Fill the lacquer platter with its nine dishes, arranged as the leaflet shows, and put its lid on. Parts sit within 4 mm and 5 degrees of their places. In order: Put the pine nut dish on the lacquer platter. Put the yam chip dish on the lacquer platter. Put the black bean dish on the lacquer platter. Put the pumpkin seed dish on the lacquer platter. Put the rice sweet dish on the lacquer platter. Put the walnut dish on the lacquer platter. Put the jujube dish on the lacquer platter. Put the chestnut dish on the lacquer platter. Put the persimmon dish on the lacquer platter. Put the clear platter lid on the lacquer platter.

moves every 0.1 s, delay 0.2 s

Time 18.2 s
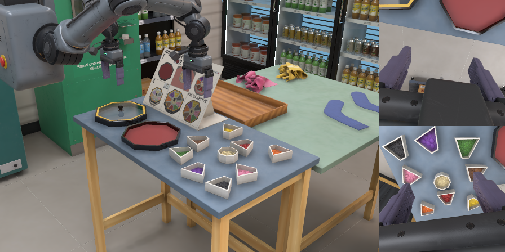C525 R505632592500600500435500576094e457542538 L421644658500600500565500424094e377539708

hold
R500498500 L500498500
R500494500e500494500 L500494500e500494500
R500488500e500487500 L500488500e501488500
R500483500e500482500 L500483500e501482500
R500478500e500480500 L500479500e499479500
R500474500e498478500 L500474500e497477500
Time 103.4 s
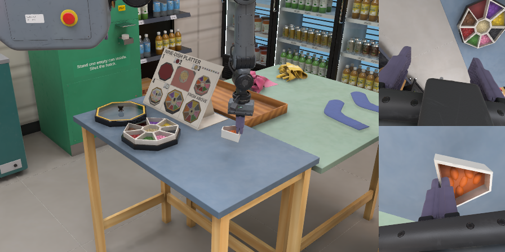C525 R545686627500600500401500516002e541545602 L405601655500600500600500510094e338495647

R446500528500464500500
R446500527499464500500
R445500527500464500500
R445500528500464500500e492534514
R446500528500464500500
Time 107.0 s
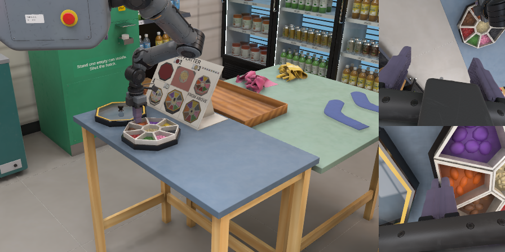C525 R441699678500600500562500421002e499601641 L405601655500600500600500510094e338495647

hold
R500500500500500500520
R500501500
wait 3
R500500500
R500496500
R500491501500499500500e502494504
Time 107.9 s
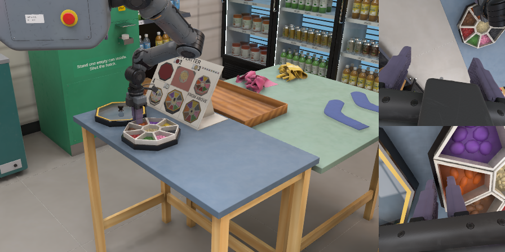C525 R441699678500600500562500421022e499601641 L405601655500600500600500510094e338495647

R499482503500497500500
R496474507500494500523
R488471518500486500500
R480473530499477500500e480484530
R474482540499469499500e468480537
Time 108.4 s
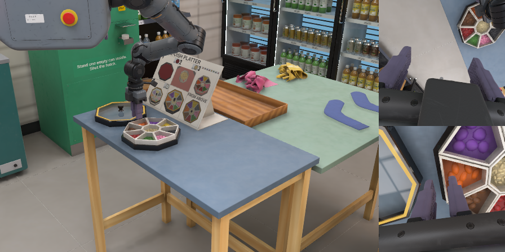C525 R440692679500600501566501424022e500598643 L405601655500600500600500510094e338495648

R471491545500464499500e459483535
R469498546500462500500
R471501544500464500500
R476503538501470500500
R482505529501477500500
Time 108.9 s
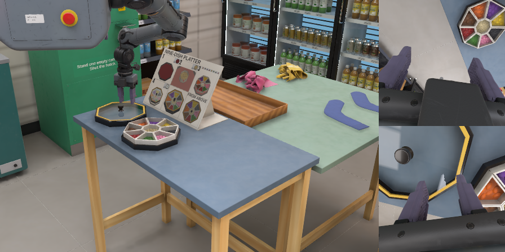C525 R426684700500600500597500475045e481589660 L405601655500600500600500510094e339495647

R490505516500486500500
R495503507500494500500
hold
hold
R500500500501500500500
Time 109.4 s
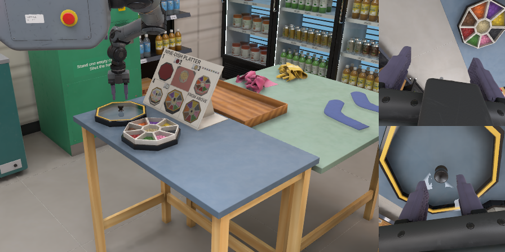C525 R418686714500600500599500511045e463585666 L405601655500600500600500510094e338495647

hold
R501500500500500500500
R500501500
R500502500
R499506499
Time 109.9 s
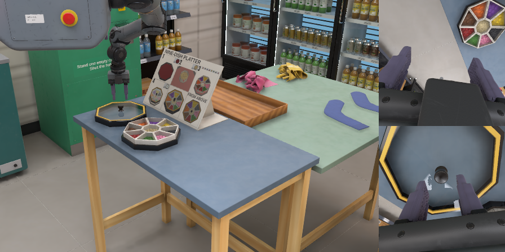C525 R418686714500600500599500512045e464585666 L405601655500600500600500510094e338495647

R499513499
R499520499
R500523500
R500521500500500500460
R500515500500500500460
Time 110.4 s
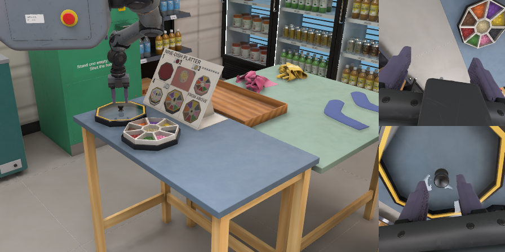C525 R417693713500600500599500512045e458589665 L405601655500600500600500510094e338495647

R499508500500500500460
hold
hold
R501500500500500500462
hold
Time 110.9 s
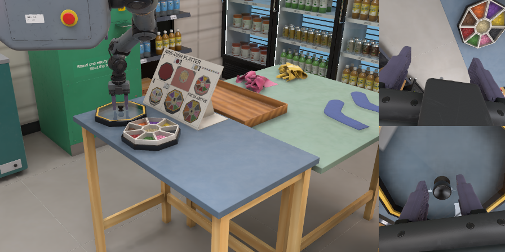C525 R417698713500600500599500512038e455590664 L405601655500600500600500510094e338495647

hold
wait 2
R500498500
R500494500
R500484501
R501475500
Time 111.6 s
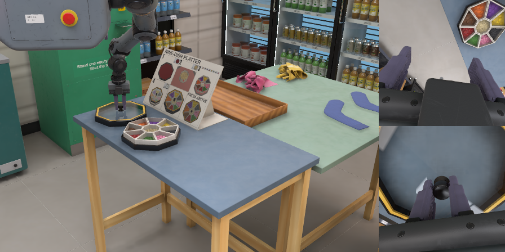C525 R417698713500600500599500512025e455590664 L405601655500600500600500510094e338495647

R504472495500501500500
R509473487500502500500
R517480476500503500500
R525489466500504500500
R529496458499504501500
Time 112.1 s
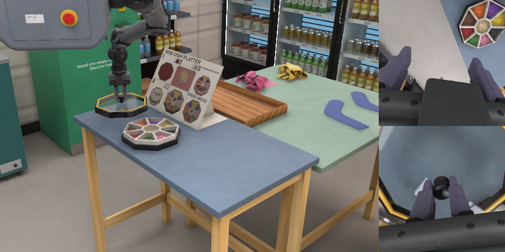C525 R420685709500600501600500509025e468586665 L405601655500600500600500510094e338495647

R531499454499505501500
R532500454499505500500
R532500455499505500500
R531500455500505500500
R531500455500506500500
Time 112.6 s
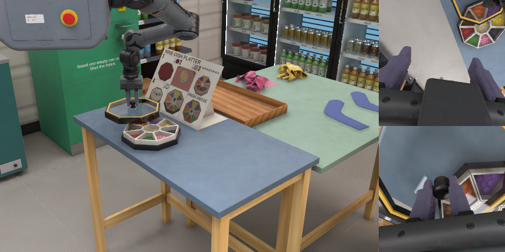C525 R437683686500600500600500500025e495588655 L405601655500600500600500510094e338495647

R531501455499506500500
R530502458499505500500
R524503466499504500500
R518503475
R510502487500501500500
